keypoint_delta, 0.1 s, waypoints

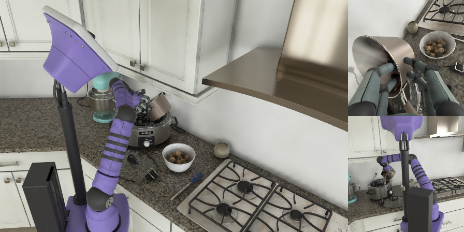R -105 921 1480, 71 69 17, -6 30 -95, 0, tips 18 -13 146, 18 2 145, -18 7 146, -18 -7 146. Camera 2159, 2 55 84, 100 -4 0

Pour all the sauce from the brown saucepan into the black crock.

R490500507508490505509492496t501524487i499474482m499465475r499532478
